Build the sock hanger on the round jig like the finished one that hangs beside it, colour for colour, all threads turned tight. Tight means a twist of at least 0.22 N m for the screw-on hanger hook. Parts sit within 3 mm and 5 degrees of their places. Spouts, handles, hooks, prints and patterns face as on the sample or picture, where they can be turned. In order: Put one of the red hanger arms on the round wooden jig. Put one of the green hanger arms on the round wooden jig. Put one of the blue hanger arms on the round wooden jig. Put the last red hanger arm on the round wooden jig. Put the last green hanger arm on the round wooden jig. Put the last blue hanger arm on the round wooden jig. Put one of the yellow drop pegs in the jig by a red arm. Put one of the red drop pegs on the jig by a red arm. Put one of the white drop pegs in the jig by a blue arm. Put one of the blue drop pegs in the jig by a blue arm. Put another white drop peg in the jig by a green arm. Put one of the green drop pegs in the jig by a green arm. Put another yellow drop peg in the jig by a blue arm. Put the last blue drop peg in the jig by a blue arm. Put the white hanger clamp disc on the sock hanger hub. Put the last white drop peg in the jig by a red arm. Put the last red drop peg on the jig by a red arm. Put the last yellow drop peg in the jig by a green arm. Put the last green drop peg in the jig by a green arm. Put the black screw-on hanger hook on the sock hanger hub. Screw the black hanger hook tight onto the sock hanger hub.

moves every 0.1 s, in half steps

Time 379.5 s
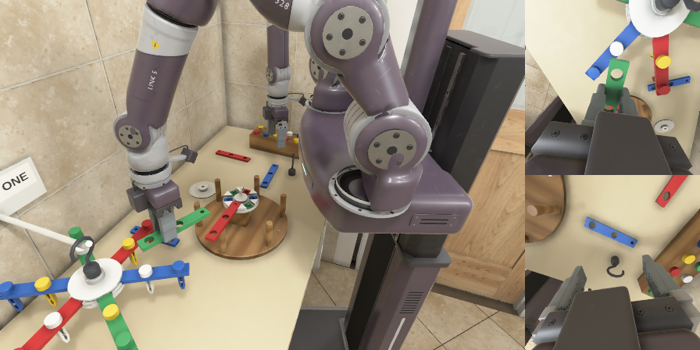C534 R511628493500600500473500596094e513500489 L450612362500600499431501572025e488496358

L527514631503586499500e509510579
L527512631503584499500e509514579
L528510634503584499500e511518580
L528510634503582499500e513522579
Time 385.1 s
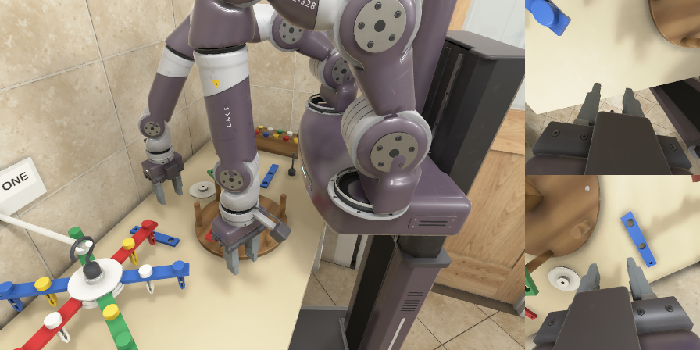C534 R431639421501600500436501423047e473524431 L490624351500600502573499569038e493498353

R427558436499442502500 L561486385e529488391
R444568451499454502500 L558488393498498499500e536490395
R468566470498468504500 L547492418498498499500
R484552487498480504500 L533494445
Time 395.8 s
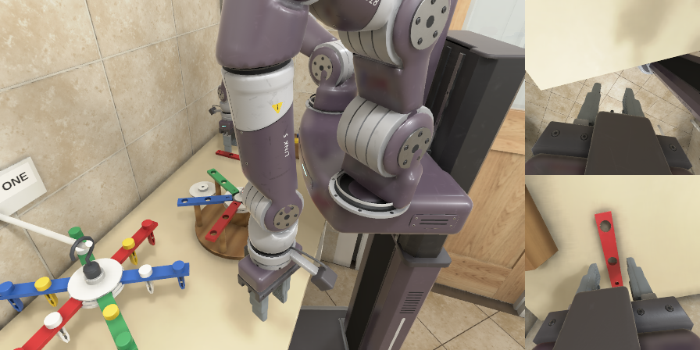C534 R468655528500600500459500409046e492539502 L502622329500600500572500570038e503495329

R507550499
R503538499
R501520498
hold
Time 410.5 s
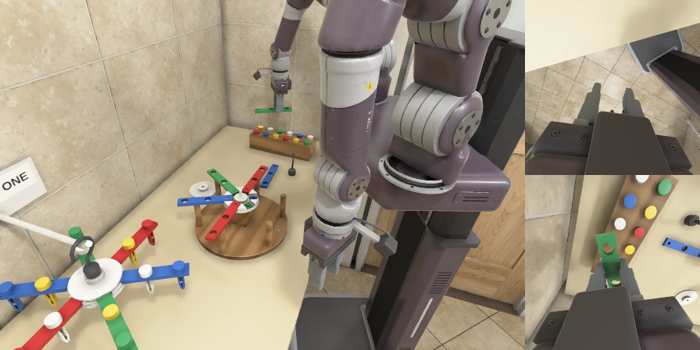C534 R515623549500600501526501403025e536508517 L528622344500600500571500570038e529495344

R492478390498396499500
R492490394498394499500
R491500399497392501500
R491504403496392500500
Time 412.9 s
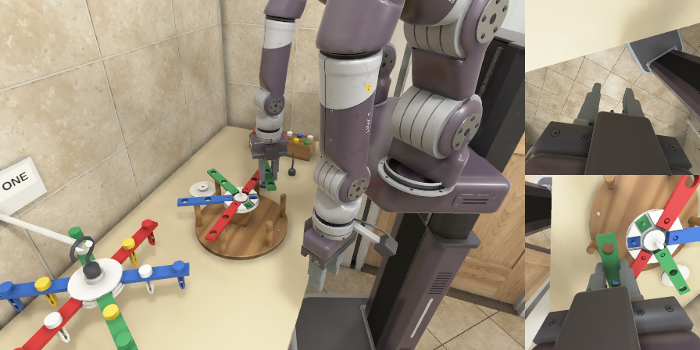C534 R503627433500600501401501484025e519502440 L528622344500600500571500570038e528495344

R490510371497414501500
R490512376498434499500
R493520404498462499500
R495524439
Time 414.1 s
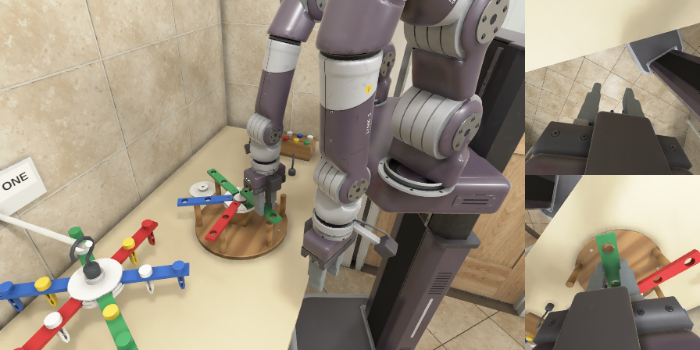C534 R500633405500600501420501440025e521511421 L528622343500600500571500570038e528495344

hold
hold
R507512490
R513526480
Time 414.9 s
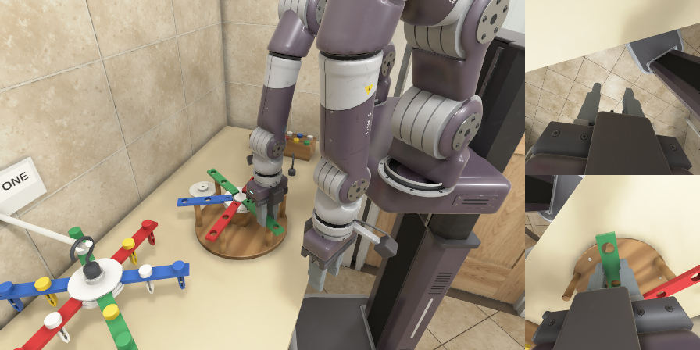C534 R502640402500600501420501440025e520517417 L528622343500600500571500570038e528495344

R503508504
hold
hold
R502500501500500500513
hold
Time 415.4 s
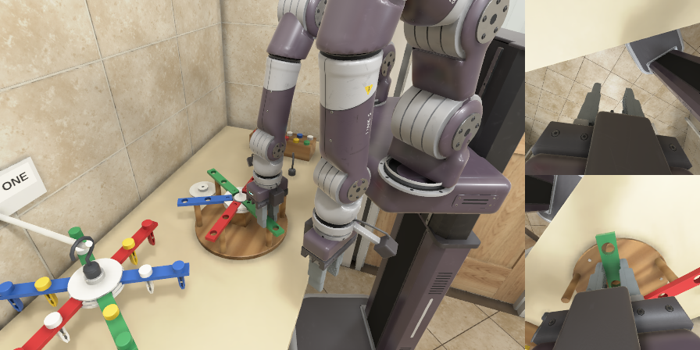C534 R502641402500600501420501440030e520518417 L528622343500600500571500570038e528495344

hold
hold
hold
hold
R503478506499502502500
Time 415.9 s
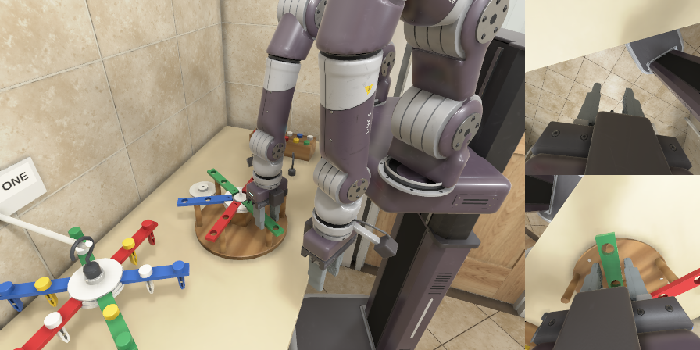C534 R502641402500600501420501440038e520518417 L528622343500600500571500570038e528495344

R502458517497504501508
R504460554497510501500
R506472593500518500500
R509482622500526500500
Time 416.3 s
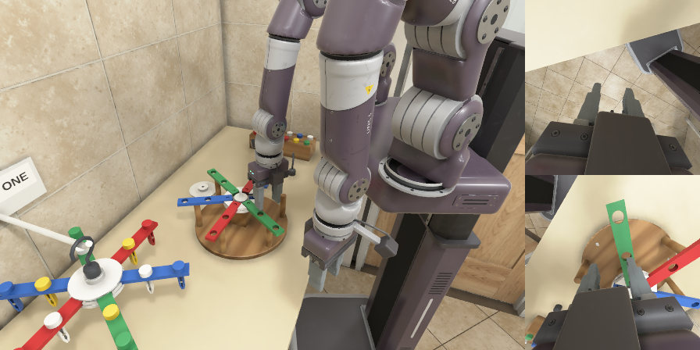C534 R503633415500600499415499448046e520510425 L528622343500600500571500570038e528495344

R510488633501534498500
R510490638503538499500
R510492638502542501500
R510492638502544501500
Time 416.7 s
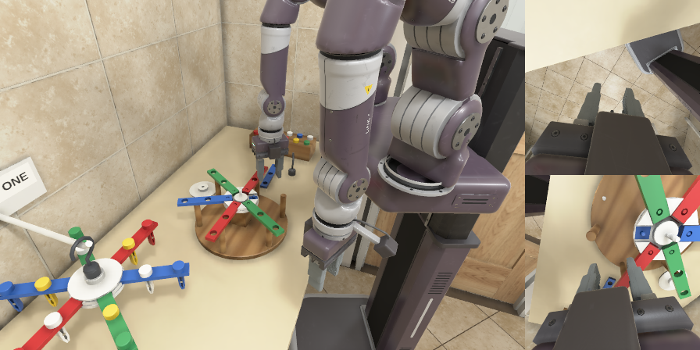C534 R504631444499600500403499475046e516505444 L528622343500600500571500570038e528495344

R510494638500544500500
R508502637500544500500
R506510636500544500500
R504526628501542498500
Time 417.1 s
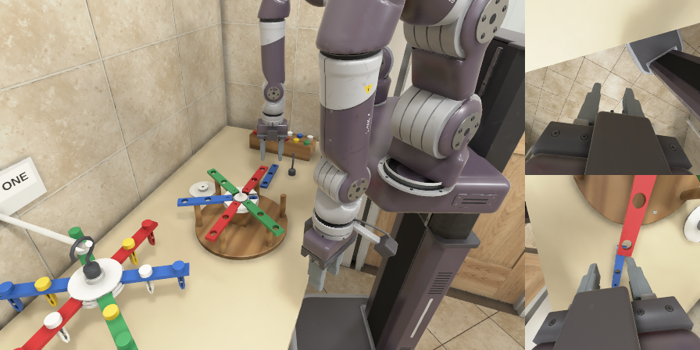C534 R506633470499600499400499503046e513506469 L528622344500600500571500570038e528495344

R501544615501538498500
R500566592500532500500
R498580569502526501500
R497576541502518501500
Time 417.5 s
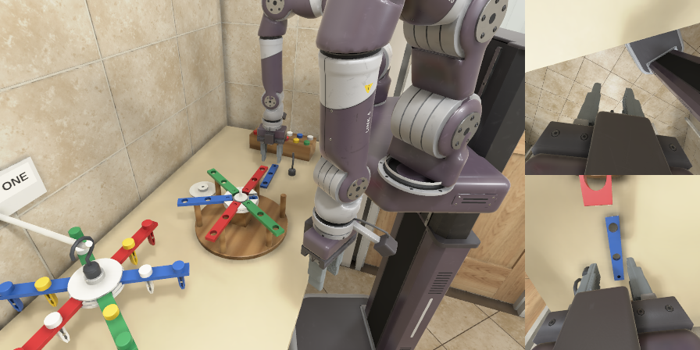C534 R507649491500600499404501528046e512520488 L528622344500600500571500570038e529495344

R497558519502512501500
R500532504
R500510500502502501500
hold
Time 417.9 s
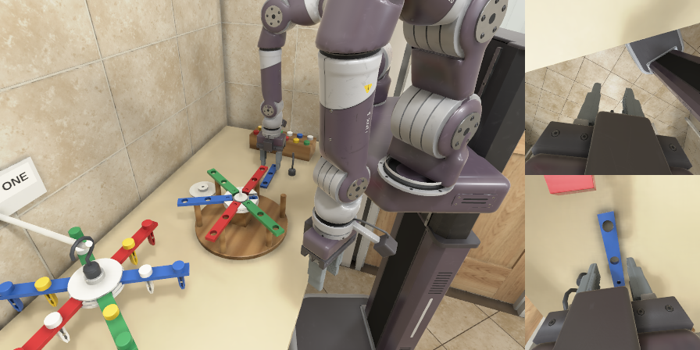C534 R507655492500600500405500532046e511528490 L528622344500600500571500570038e528495344

hold
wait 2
Re556508470
R501500498
Re556508470
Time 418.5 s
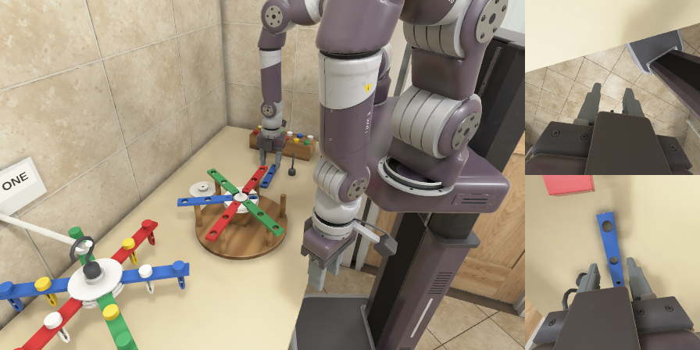C534 R507655492500600500405500532046e511528490 L528622344500600500571500570038e528495344

R503498499
hold
hold
R500522500
R498544499
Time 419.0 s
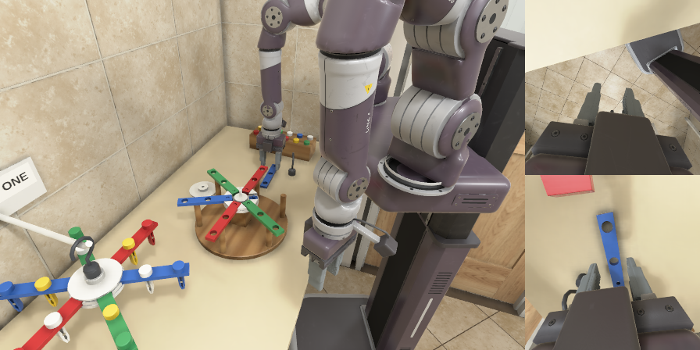C534 R506657492500600500405500532046e511530490 L528622344500600500571500570038e528495344

R500548500
R500540500
R502522501
R502506501
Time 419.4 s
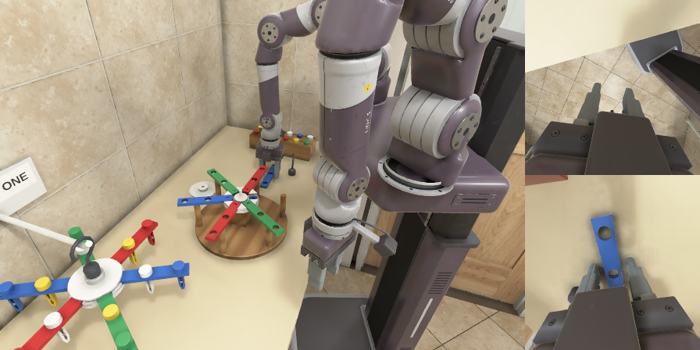C534 R506665492500600500405500532046e509538491 L528622344500600500571500570038e528495344

hold
hold
R501498498500502500460
R501498498500502500460
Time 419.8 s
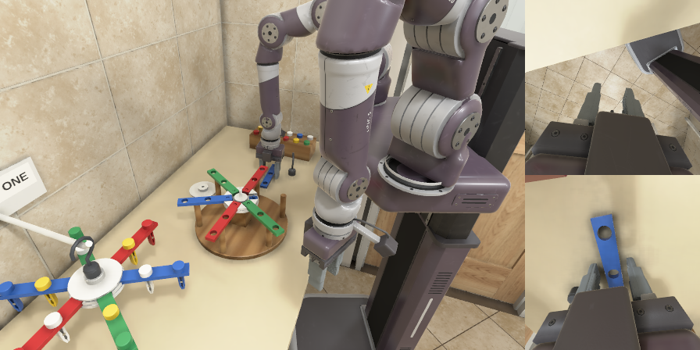C534 R506665492500600500405500532045e509538491 L528622344500600500571500570038e528495344

R503498499500500500460
R502498501500500500490
R502498501500500500490
R503500499502500501490
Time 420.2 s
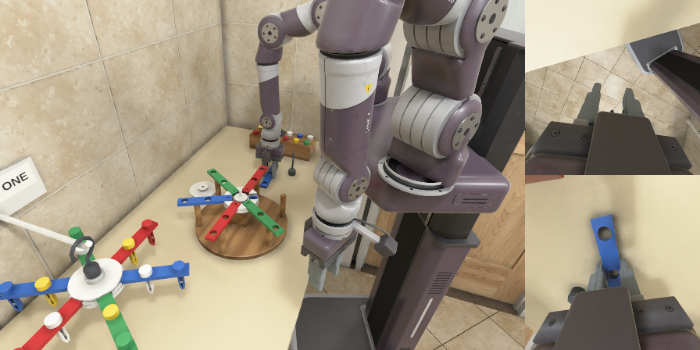C534 R506665492500600500405500532025e509538491 L528622344500600500571500570038e528495344

hold
R503498499500500500500
hold
hold
hold
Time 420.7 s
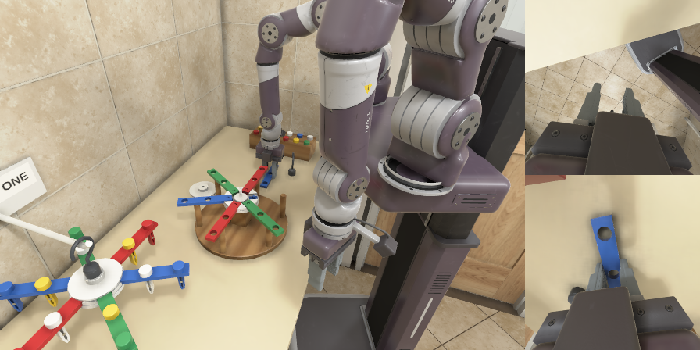C534 R506665492500600500405500532025e509538490 L528622344500600500571500570038e528495344

R503478499500494500500
R503454499500486500500
R504420493499466502500
R509398482500446500500e517400480 Le502500501
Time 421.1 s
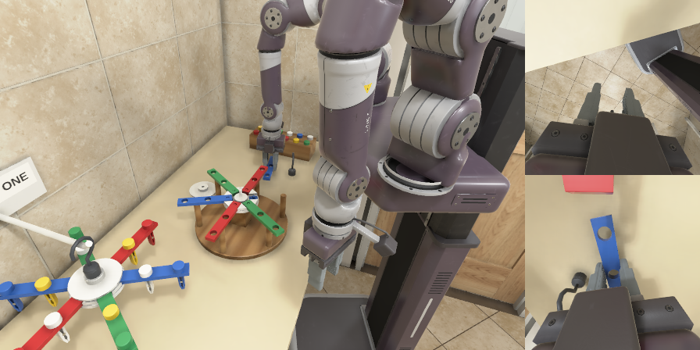C534 R506656491499600500402499520025e511529489 L528622344500600500571500570038e528495344

R519394463500430500500
R528406442498418499500
R537436420499410497500
R542462405501406498500
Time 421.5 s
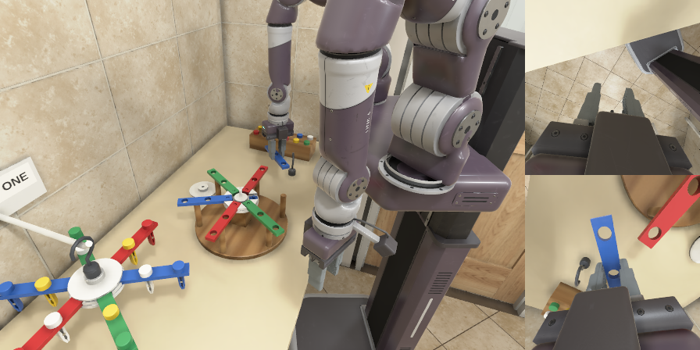C534 R512636477500600500410500456025e518510477 L528622344500600500571500570038e529495344

R540480392500402500500
R529486387498400499500
R506488384498400499500
R488490384500404500500
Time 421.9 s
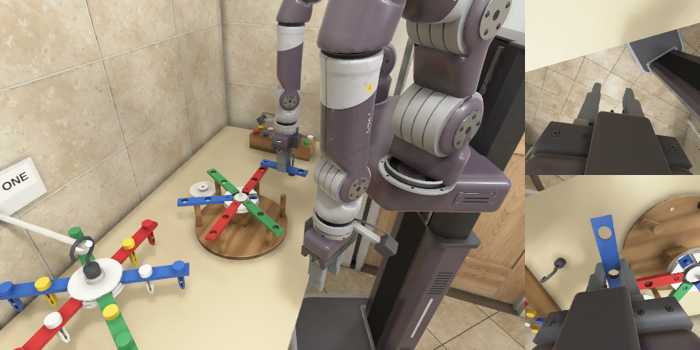C534 R515632452500600500462500407025e525506456 L528622344500600500571500570038e529495344

R476494384500414500500
R471500390497426501500
R476512416496448500500
R486520448498470499500
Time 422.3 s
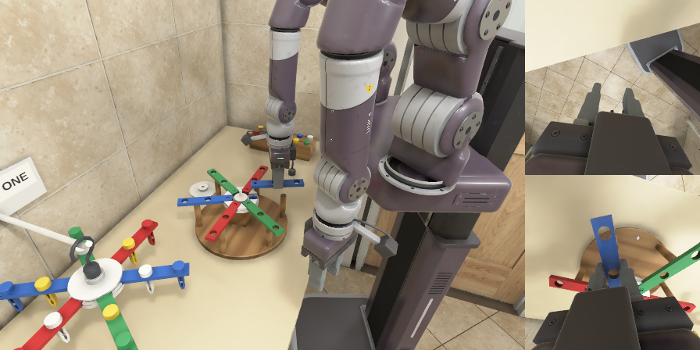C534 R509633431500600500508500400025e519506437 L528622343500600500571500570038e529495344

R496516478498486499500
hold
hold
hold
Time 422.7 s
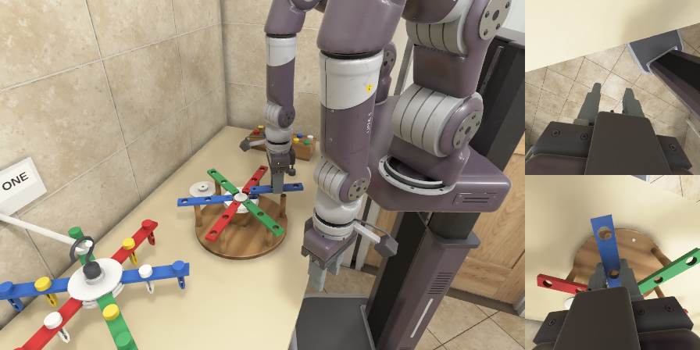C534 R509634430500600500512500401025e516508434 L528622344500600500571500570038e529495344

hold
hold
R500506500
R500516500
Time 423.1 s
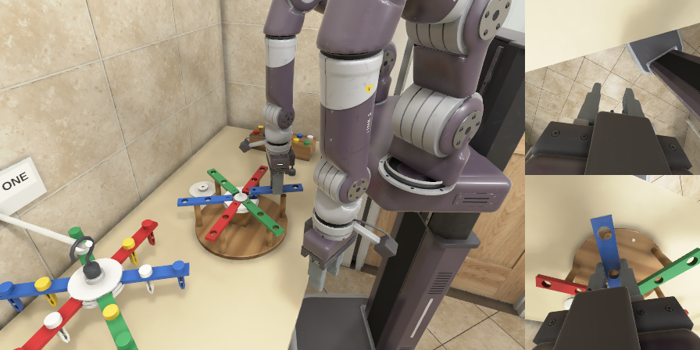C534 R509636430500600500512500401025e516508433 L528622343500600500571500570038e529495344

R499520502
R501520503
R502518501
R502514501
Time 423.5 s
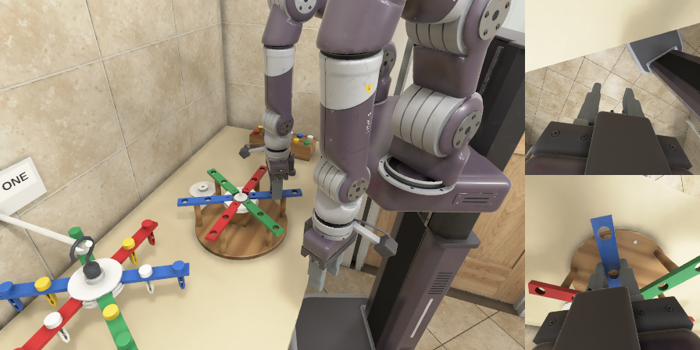C534 R509640430501600500512500401025e515513433 L528622343500600500571500570038e529495344

R502508501
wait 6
R503500504
hold
hold
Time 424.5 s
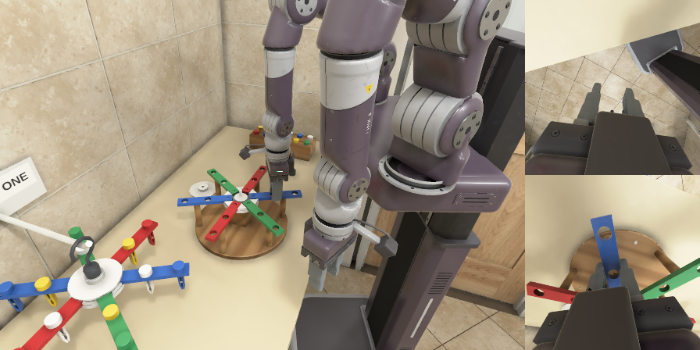C534 R509641430500600500512500401025e515514433 L528622343500600500571500570038e529495344

hold
R502500501500500500513
hold
hold
R504500502
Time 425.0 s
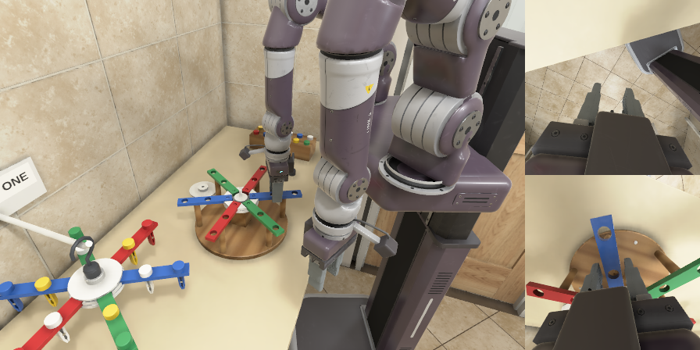C534 R509641430500600500512500401038e516514433 L528622343500600500571500570038e529495344

hold
hold
R502480505500502500500
R504462513500508500500
R514464548500526500500e520466544 Le498500499
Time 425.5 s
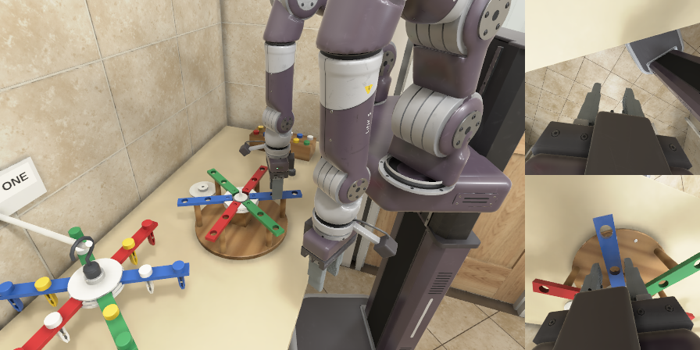C534 R509637431500600500509500400038e516510434 L528622343500600500571500570038e529495344

R522478583500548500496e529480576 Le496500498
R528490611500572500500
R533496623500590500500
R532500622501598498500
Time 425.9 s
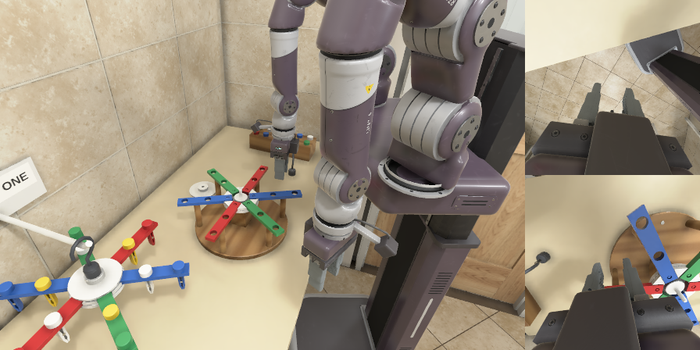C534 R514635452500600499461499408034e519508453 L528622343500600500571500570038e528495344

R530502617503602499500
R529502610503604499500
R527500604503604499500
R527502604503604499500
